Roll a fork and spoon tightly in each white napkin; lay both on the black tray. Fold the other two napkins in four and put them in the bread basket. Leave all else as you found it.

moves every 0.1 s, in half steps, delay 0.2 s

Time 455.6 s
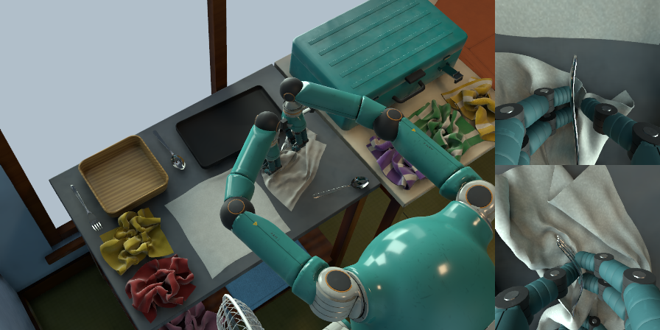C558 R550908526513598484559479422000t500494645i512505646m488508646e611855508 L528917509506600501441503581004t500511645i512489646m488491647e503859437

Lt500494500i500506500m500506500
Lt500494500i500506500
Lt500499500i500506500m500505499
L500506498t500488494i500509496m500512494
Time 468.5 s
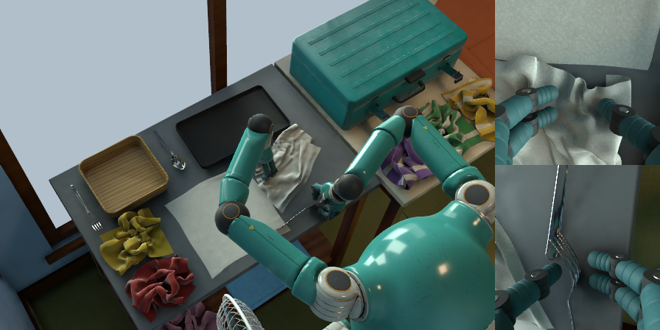C558 R568915477479594528555535424029t500474646i512520644m488521644e627863517 L523916506506600500441503581037t500528645i512474647m488473646e500858433

Rm500518502 Lt500491498i500507498m500507499
Ri500513503m500516503 Lt500494499i500505499
Lt500498500
Ri500512504m500515504 Lt500507502i500494502m500495501
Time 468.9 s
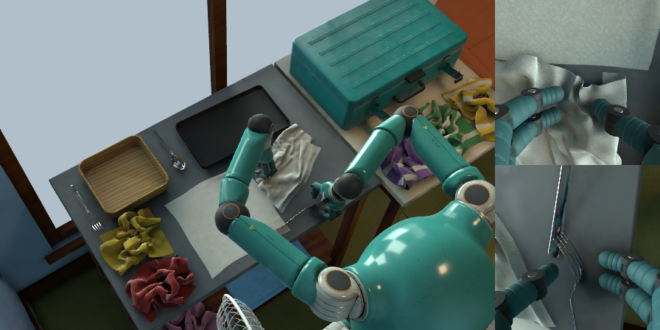C558 R567915477479594528555535424038t500473645i512528644m488528644e627863517 L523916506506600500441503581024t500521644i512480645m488479645e500859433

Ri500511504m500515504 Li500493502
Ri500511504m500515504
Ri500511504m500515504
Ri500511504m500515504
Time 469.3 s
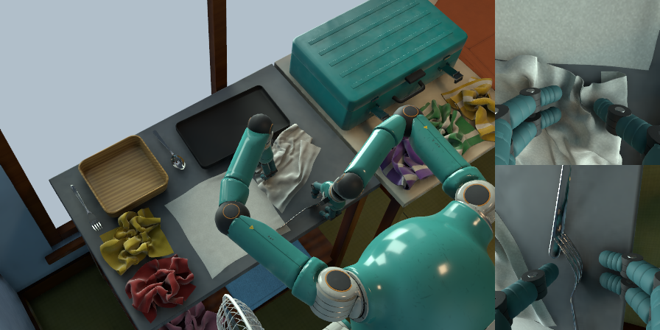C558 R567914477479594528555535424038t500473645i512528645m488529645e627862517 L523916506506600500441503581032t500525645i512476646m488476646e500859433

Ri500510504
Ri500510504
hold
Ri500510503
hold
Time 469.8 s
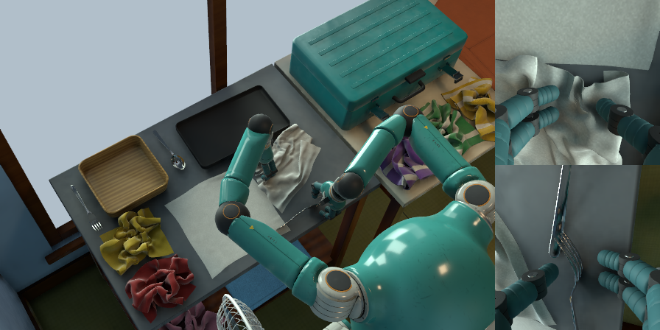C558 R568914477479594528555535424037t500473645i512527647m488528647e627862517 L523916506506600500441503581035t500527645i512475647m488475646e500859433

hold
hold
Ri500510502
hold
Ri500509502
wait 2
R504516496
R507516492
R509514489i500509502
R511512485
R511512485i500510501m500516502
R511512485
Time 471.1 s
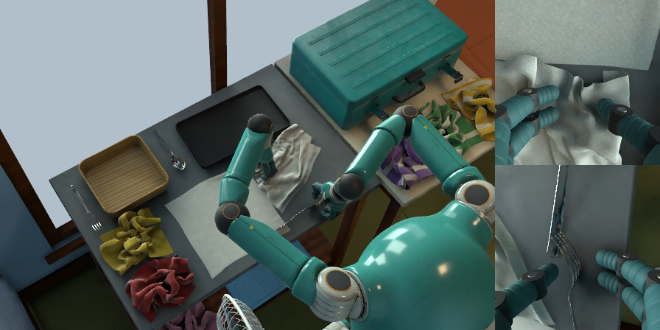C558 R568914476479594528555535424036t500473645i512526647m488528647e627862517 L523916506506600500441503581035t500527645i512475647m488475646e500859433

R511512485e492500495
R511512485e492490497
R511512485i500508501e492488497
R511512485e492488497
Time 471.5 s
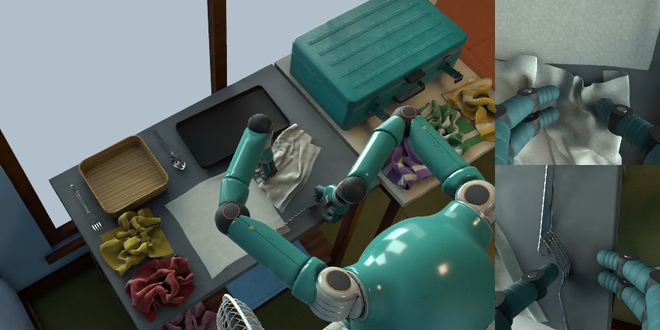C558 R570914473479594528555535424037t500473645i512527647m488528647e626862517 L523916506506600500441503581035t500527645i512475647m488475646e500859433

R509512487m500516501
R507510492i500508502m500506500
Ri500499500m500489498
Ri500494499m500485498
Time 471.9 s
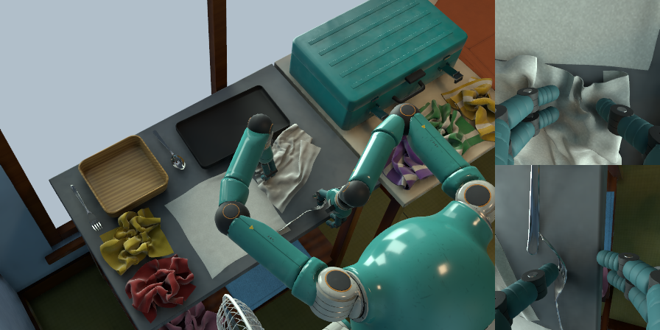C558 R571915470479594527555534424045t500473645i512530647m488540649e624859516 L523916506506600500441503581035t500527645i512475647m488475646e500859433

Ri500493499
Ri500495499
Rm500497500
hold
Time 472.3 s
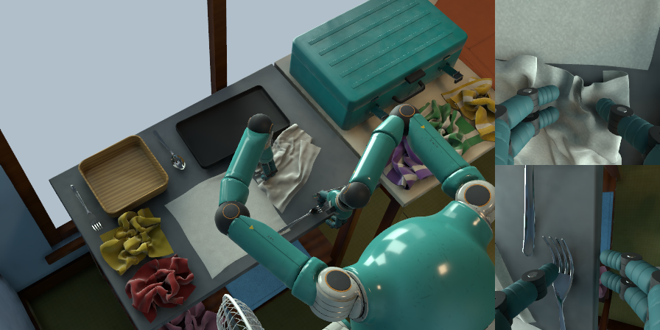C558 R572915470479594528555535424038t500473645i512529647m488529647e624860516 L523915506506600500441503581035t500527645i512475647m488475646e500859433

R500496498t500503500i500496500m500496500 L500496500t500497500i500502500m500502500
R500476498t500504499i500497499m500498499 L500476500t500492498i500506498m500505499
R500452500500500498500t500512497i500491498m500492498 L500452500t500484495i500513496m500512497
R502442506498500496500t500504499i500497499m500497499e506438504 L500442498500502500500t500480493i500516495m500516496
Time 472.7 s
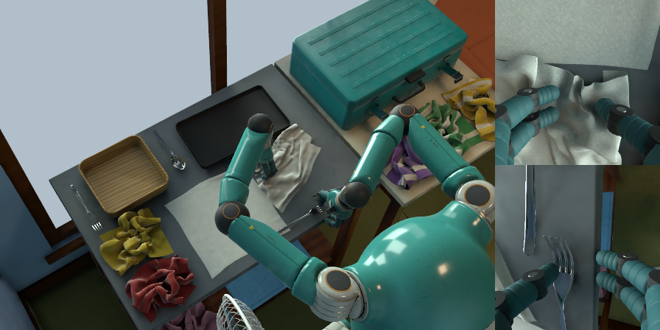C558 R572915470479594528555535424033t500474645i512525647m488525647e624859516 L523915506506600500441503581033t500526645i512475647m488475646e500858433

R501444516494500496500t500508498i500493499m500493499e519432510 L500444494498504502500t500505501i500497501m500498501
R502458526492502495500t500495502i500503501m500502501e529458512 L501458490t500511504i500492503
R502482520494502496500e521486510
L500494498
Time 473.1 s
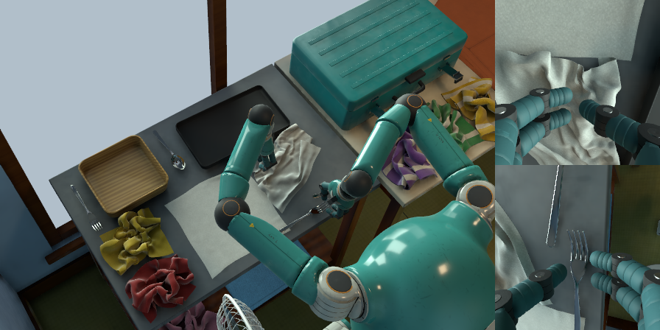C558 R572903472481595525556531423020t500482644i512519645m488519645e625848517 L523903505505600500442503582012t500514642i512485644m488484645e500853434

Rm500502501
R500500500t500501500i500499500m500500501 Lt500499500i500501500m500501500
R501496516498496498500t500504499i500498500m500498500 L504498494500498500500t500496499i500503499m500503499
R499490538494492496500t500501500i500500501m500499500 L509494483500496502500t500499500i500501500m500500501
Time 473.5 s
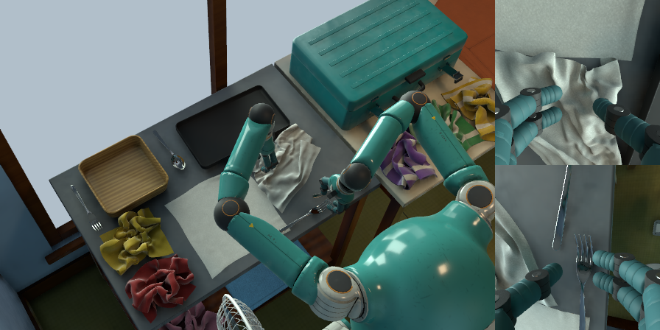C558 R572902474483596524556529422029t500477646i512523646m488523646e628847518 L523902504505600499442504582029t500524645i512477647m488477646e500852433

R497488562490488493500t500504499i500498500m500497499 L514492471498494502500t500495498i500504499m500503499
R496486578489484489500t500512496i500491497m500490497 L519492463498492502500t500486495i500511497m500511497
R493488586487482489500t500501500i500498500m500499500 L523494460498490504500t500501500i500499500m500501500
R491492588487482489500t500507498i500494498m500494499 L525496458498490504500t500494499i500505499m500506499
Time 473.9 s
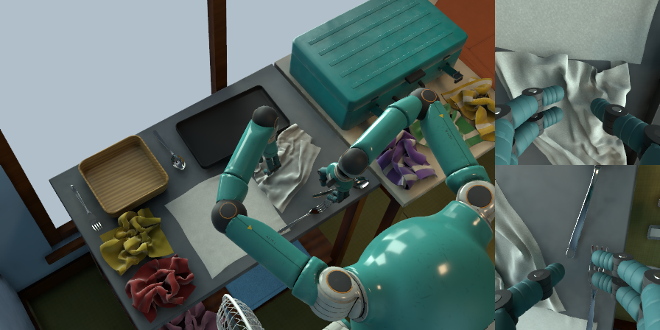C558 R572900483486597518562523425024t500480645i512521647m488521646e635846521 L525900500504600499440503580023t500520644i512480646m488479646e498851431

R491498590489480489500t500494503i500502502m500503502 L525498456498488502500t500507503i500496502m500496502
R487500589489476489500t500496502m500502501 L525500456498486500500
R485504593491474487500 L528504454498484500500
R485510593493472487500i500501500 L530508452500482500500t500502501
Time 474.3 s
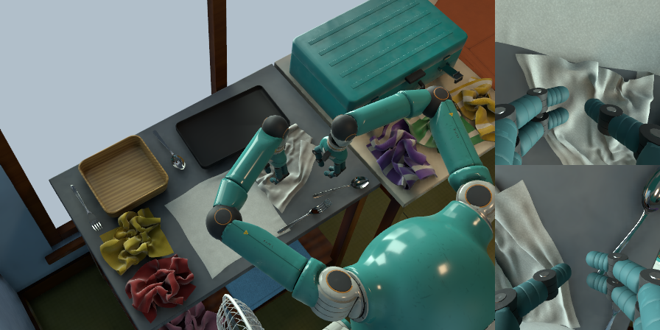C558 R571898502492599507574510433016t500484644i512517646m488517646e644847523 L530899491502600498433502574016t500517644i512483646m488484646e495850427

R485518585495472490500t500499500 L530512452500482500500
R486524571495474492500e476506494 L528518454498484498500
R488532551496484494500 L523528464498490498500
R492538529 L516538475
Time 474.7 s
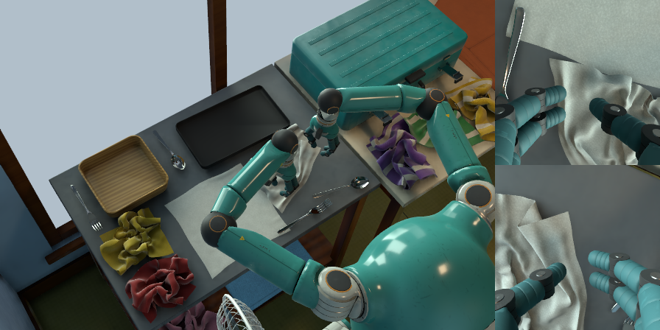C558 R568901521501600499586499449021t500480646i512519646m488519647e641849523 L537901481502600499424502565022t500520645i512481647m488481647e492851422

R497532514502498500500 L507530487
L502512496500500500500
hold
hold
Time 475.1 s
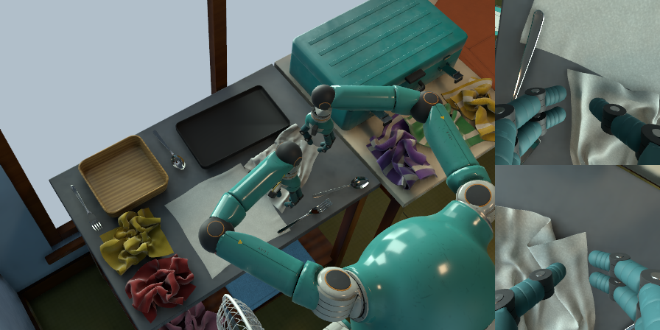C558 R566908527503600498588497453021t500480646i512519646m488519647e638852522 L539907476502600498422503563022t500520645i512481647m488481647e490854419

hold
R504510502500496500500 L498512502500492500500
R508522505500492500500 L498522504500484500500
R506528504500490500500 L498526504500482500500
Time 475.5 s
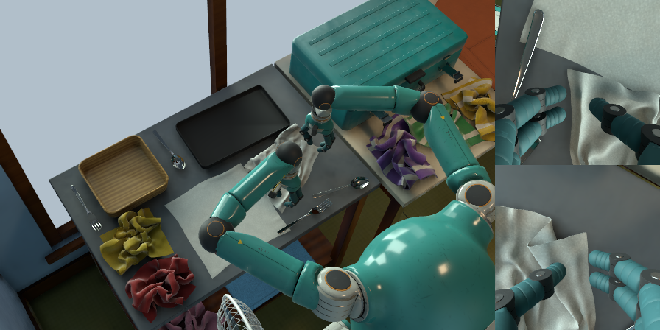C558 R566908527502600499589497454021t500480646i512519646m488519647e639852522 L539908476502600498422503562022t500520645i512481647m488481647e490854419

R504526504500492500500 L498526504500486500500
R502524502 L498526502
R500524500 L498526500500498500500
R498516500 L500516500
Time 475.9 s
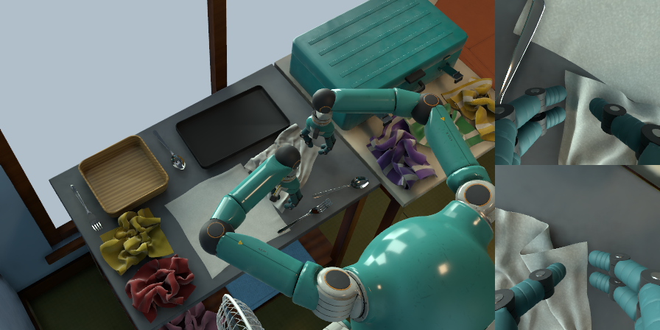C558 R568913528503600499591497459021t500480646i512519646m488519647e640855522 L539913477502600498415503553022t500520645i512481647m488481647e491857419

R500506500
hold
hold
hold
hold
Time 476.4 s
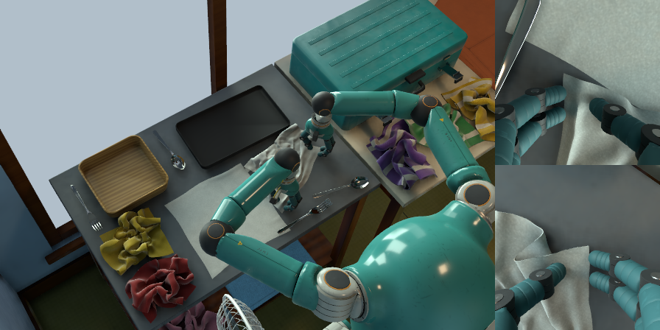C558 R568916528503600499591497459021t500480646i512519646m488519647e640856522 L539916477503600498415503553022t500520645i512481647m488481647e491859419

R500502500 L500502500
R500504500 L500504500
R500506500 L500506500
R500508500 L500508500
Rt500499500
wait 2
Rt500503501i500495500m500495500 L500506498t500496500i500505500m500505500
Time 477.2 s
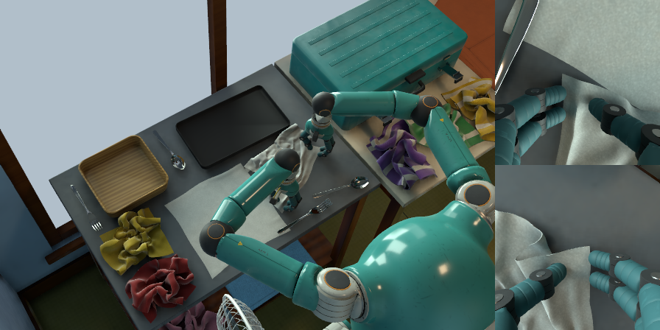C558 R567916528502600499591498459021t500481645i512519646m488519647e640857522 L539916477502600499415502553021t500519645i512481647m488481647e491859419

hold
Rt500504501m500495500
Rt500505500i500495500m500495500 Lt500497501i500505500m500505500
Rt500505500i500495500m500495500 Lt500497501i500505500m500505500
Rt500505500i500495500m500495500 Lt500497501i500505500m500505500
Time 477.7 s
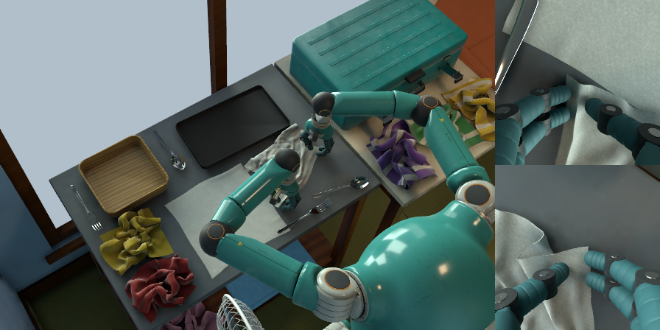C558 R567916528502600499591498459013t500484645i512514646m488514647e640857522 L539916477502600499415502553013t500516645i512486647m488486647e491859419

Rt500504500i500495500m500495500 Lt500496500i500505500m500505500
Rt500504500i500495500m500495500 Lt500496500i500505500m500505500
Rt500504500i500495500m500495500 Lt500496500i500505500m500505500
Rt500504501i500495500m500495500 Lt500496501i500505500m500505500
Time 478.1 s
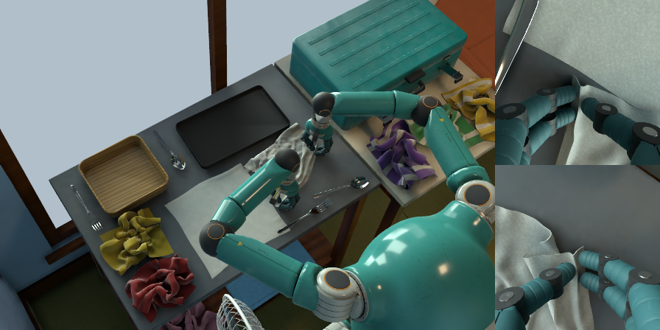C558 R567916528502600499591498459002t500490645i512509647m488509647e640857522 L539916477502600499415502553003t500511645i512491647m488491647e491859419

Rt500504501i500495500m500495500 Lt500496501i500505500m500505500
Rt500504500i500495500m500494500 Lt500496501i500506500m500506500
Rt500505498i500495498m500494498 Lt500495498i500506498m500506498
Rt500516491i500486493m500486493 Lt500484492i500514493m500514493
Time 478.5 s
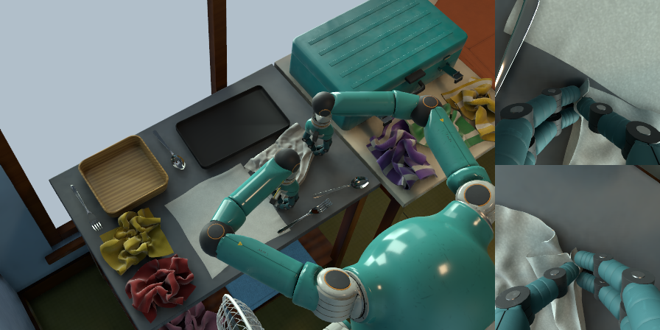C558 R567916528502600499591498459000t500493646i512505648m488506648e640857522 L539916477502600499415502553000t500508646i512494648m488495648e491859419

Rt500525485i500479489m500479488 L500508500t500474485i500522488m500522488
Rt500528483i500477487m500477487 L500506500t500472483i500523487m500523487
R502506500t500527484i500478488
Lt500474484
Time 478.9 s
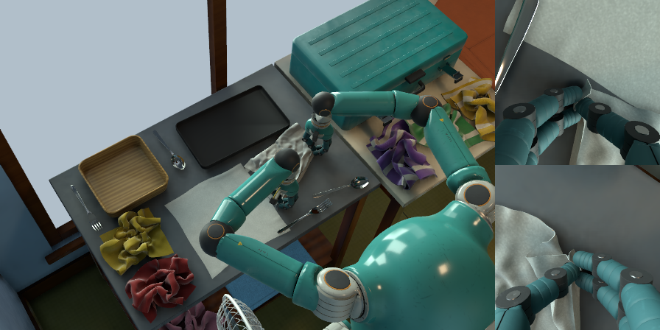C558 R567916528502600499591498459000t500494645i512504647m488504647e640857522 L539916477502600499415502553000t500507646i512496647m488497647e491859419

R500506500 Lm500521488
hold
hold
R502508500 L500506498
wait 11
R502492500 L500492500
R504476502 L500474502
R504458502 L497456508
